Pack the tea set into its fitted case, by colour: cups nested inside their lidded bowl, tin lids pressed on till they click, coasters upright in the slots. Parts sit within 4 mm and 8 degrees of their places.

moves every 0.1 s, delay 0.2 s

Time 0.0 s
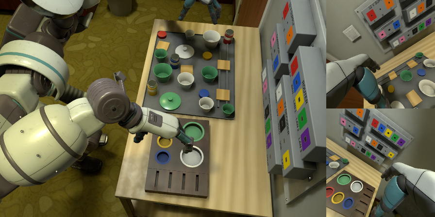C557 R500688341500600501599500487119t521486652i530630654m506630655e377659287 L540700491500600500401500512119t522514652i530370654m506370654e483692595

hold
B499499500
B498495500
B496490500
B493484500
B491480500
B490476500
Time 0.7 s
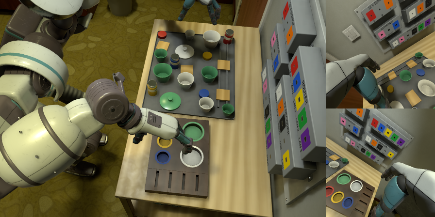C557 R499688340500600500599500487119t521486652i530630654m506630655e376658285 L539700490500600500401500512119t522514652i530370654m506370654e481692593

B488472500
B486469500
B486467500
B485465500
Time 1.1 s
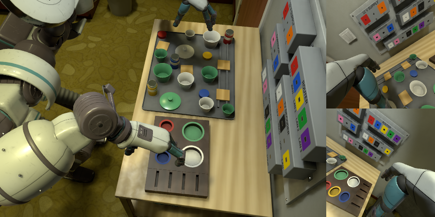C557 R493688330500600500599500487119t521486652i530630654m506630655e370659275 L533700479500600500401500512119t522514652i530370654m506370654e476692584

B484464500
B484463500
B484464500
B485465500
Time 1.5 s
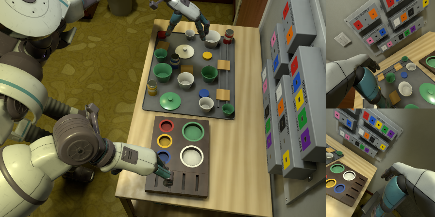C557 R485688315500600500599500487119t521486652i530630654m506630655e361659261 L524700465500600500401500512119t522514652i530370654m506370654e467692570

B486467500
B487469500
B488472500
B489475500
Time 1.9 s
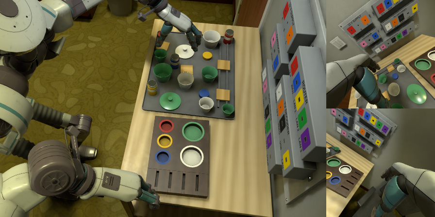C557 R477688302500600501599500487119t521486652i530630654m506630655e353659247 L516700452500600500401500512119t522514652i530370654m506370654e459692555

B491480500
B493484500
B495489500
B497494500
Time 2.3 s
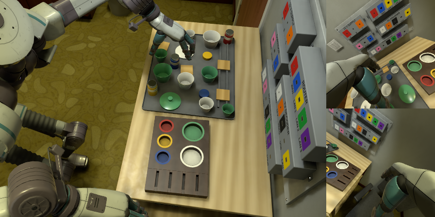C557 R469688290500600501599500487119t521486652i530630654m506630655e346659236 L509700440500600500401500512119t522514652i530370654m506370654e452692545

hold
hold
hold
hold
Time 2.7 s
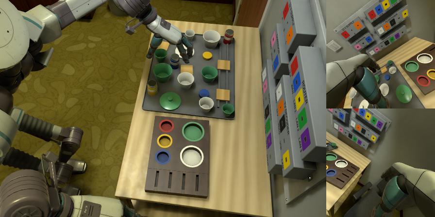C557 R468688287500600501599500487119t521486652i530630654m506630655e344659233 L507700437500600500401500512119t522514652i530370654m506370654e450692542

hold
hold
Li499500500m500506500
Li496500500m500535495
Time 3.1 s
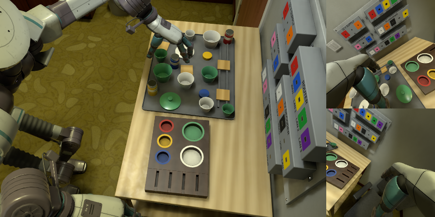C557 R468688288500600500599500487119t521486652i530630654m506630655e345659233 L508700437500600500401500512119t522514652i530370654m506370654e450692542

Li494500499m501565470
Li493500499m502564449
Lm503539446
Lm502514466
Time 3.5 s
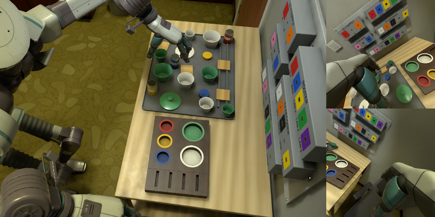C557 R468688288500600500599500487119t521486652i530630654m506630655e345659233 L508700437500600500401500512105t522514652i526371653m506406648e450692542

hold
Lm500501496
hold
hold
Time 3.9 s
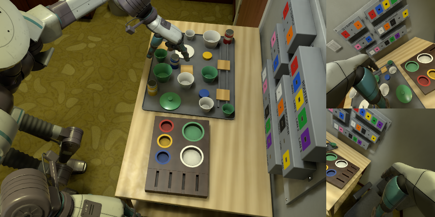C557 R468688287500600500599500487119t521486652i530630654m506630655e345659233 L508700437500600500401500512086t522514652i522370653m508445595e450692542

L506505505498500500500t500498501i500509502
L514510510496500501500t500495501i500513502
L523517517493500501500t500492501i500515501
L530523523490500501500t500489501i500512500
L535527527488500501500t500488501i500510500
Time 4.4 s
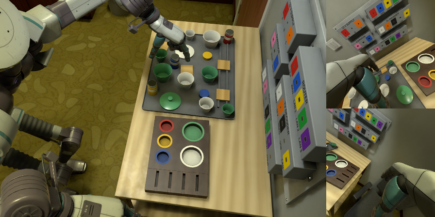C557 R468688287500600501599500487119t521486652i530630654m506630655e345659233 L509701438500600498401500512082t522513652i522375654m508445593e448693544

L538529529487500501500
L539530529487500501500t500495498i500507500e475511516
L539530528487500501500t500494499i500506500
L539529529487500500500t499491500
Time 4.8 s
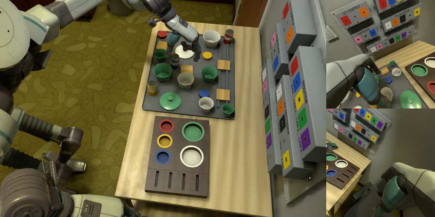C557 R468688288500600501599500487119t521486652i530630654m506630655e345659233 L525713449497598481401499513060t522499654i522392654m508445593e438700551

L539531529487500500500t499495500
L539530529487500500500t500495500
L539531529487499501500t500496500
L539531529487499501500t500496500
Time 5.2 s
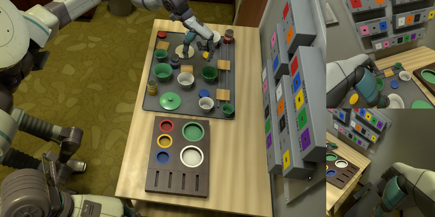C557 R468688287500600501599500487119t521486652i530630654m506630655e345659233 L542726461494593463401499514049t521491653i522398654m508445593e432705554

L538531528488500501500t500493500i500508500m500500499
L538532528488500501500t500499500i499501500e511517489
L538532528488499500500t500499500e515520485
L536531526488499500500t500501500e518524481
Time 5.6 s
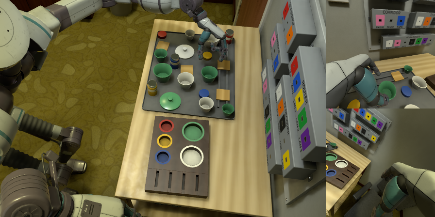C557 R468688288500600501599500487119t521486652i530630654m506630655e345659233 L558739472491584446401499514044t521486653i522399654m508445593e434713552

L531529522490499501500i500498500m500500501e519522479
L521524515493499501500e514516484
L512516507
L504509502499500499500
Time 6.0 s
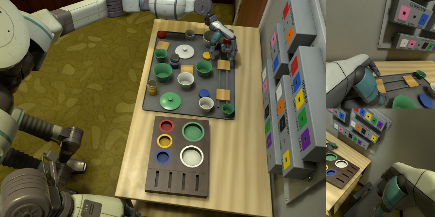C557 R468688288500600500599500487119t521486652i530630654m506630655e345659233 L574752483490573432401499514043t521485653i521399654m508445592e442722544

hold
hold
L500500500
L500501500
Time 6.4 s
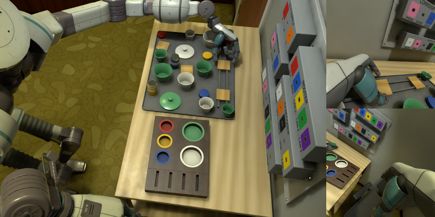C557 R468688287500600500599500487119t521486652i530630654m506630655e345659233 L577757485490571430401500514043t521485653i521399655m508445593e444725541

L499503500
L499505500500500501500
L500508500
L500510500
